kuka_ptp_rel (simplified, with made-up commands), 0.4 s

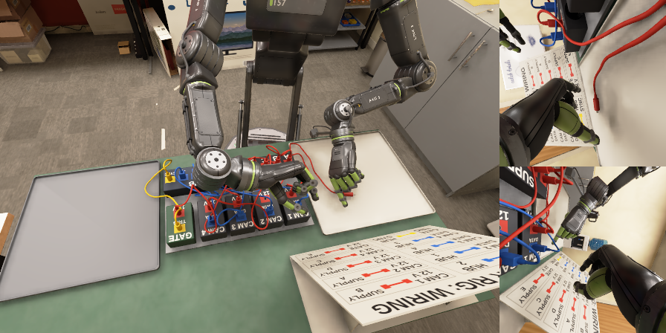R joints 66 6 -51 28 122 -77 -157, 627 34 169, 48 73 -48, -77 62 15, 13, tips 15 27 124, 15 67 125, 6 43 74, -10 41 66, -22 39 59. L joints 32 37 -67 106 -18 -74 20, 508 208 41, 45 66 -61, -83 56 0, 71, tips 15 12 123, 15 -105 124, 6 -44 75, -10 -40 66, -21 -39 59. Torso joints 430. Base. Camera 856 -102 625, -57 1 -82, -6 100 5

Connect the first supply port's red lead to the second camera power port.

R: PTP_REL {A1 0.01, A2 -0.05, A3 0.00, A4 -0.12, A5 0.01, A6 -0.03, A7 -0.08}
R: GRIP(13.0)
L: PTP_REL {A1 0.84, A2 -5.55, A3 1.02, A4 -4.42, A5 -1.12, A6 -8.93, A7 2.91}
L: GRIP(38.7)
L: SET_thumb({thumb_x 0.5, thumb_y -16.2, thumb_z -10.9})
L: SET_index({index_x 0.0, index_y 18.7, index_z -13.6})
